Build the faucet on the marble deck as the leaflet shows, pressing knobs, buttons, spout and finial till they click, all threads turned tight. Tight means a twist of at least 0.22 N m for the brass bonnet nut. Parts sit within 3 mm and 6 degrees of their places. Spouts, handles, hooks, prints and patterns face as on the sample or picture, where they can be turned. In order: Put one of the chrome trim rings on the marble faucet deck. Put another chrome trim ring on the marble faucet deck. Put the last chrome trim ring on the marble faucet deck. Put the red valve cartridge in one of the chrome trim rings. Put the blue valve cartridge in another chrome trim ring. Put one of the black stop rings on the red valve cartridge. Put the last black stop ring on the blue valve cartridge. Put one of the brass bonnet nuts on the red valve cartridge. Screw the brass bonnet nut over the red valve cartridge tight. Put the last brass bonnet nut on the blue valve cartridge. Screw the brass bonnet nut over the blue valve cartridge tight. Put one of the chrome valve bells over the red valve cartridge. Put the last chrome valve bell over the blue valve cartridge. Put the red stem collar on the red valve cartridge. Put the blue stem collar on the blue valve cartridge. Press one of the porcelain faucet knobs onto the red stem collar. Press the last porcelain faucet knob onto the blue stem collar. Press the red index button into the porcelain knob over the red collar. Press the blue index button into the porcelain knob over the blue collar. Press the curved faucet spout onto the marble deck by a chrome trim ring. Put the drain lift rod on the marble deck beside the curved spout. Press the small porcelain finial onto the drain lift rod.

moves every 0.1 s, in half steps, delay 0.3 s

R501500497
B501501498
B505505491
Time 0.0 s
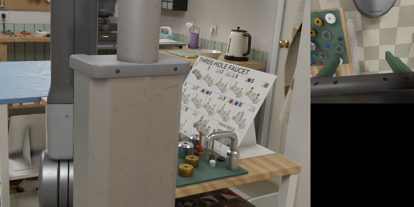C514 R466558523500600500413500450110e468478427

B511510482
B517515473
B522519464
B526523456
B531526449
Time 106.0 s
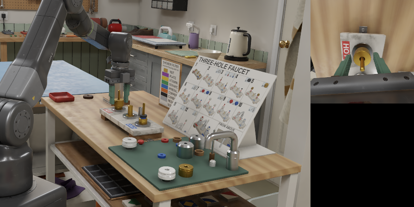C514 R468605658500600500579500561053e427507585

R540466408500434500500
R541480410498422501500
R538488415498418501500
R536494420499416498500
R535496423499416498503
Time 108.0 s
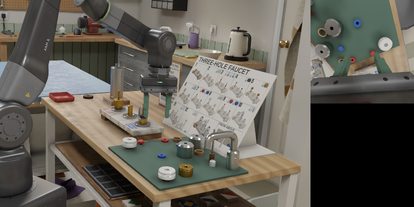C514 R505596576500600500403500475056e436486542

R538522409500418500500
R541524405500426500500
R543526405499436498500
R542530407499456498500
R537534411500478500500
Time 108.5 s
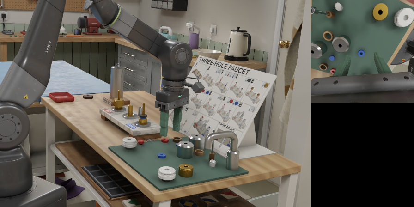C514 R515602552499600500448500415056e443487535

R528534434499492498500
R517530459497498499500
R504516483
R500504496
R497498499
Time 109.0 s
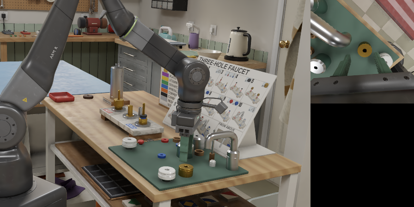C514 R526611530500600500473500404056e454491529

hold
hold
hold
R496498501
R497498503
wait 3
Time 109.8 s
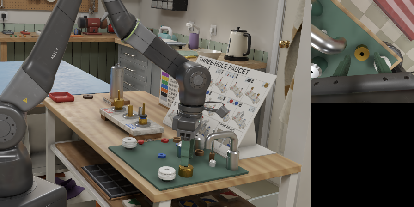C514 R526612529500600500473500404056e456492528

R496512500
R496526500
R498532501
R498528501
R498522501
R497518499
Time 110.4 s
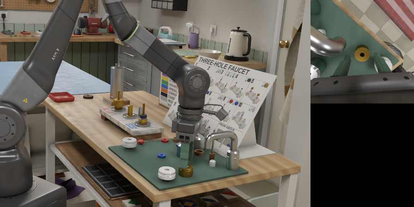C514 R526615529500600500473499404056e458493529

R497510499
hold
hold
R498498501500500500460
R498498501500500500460
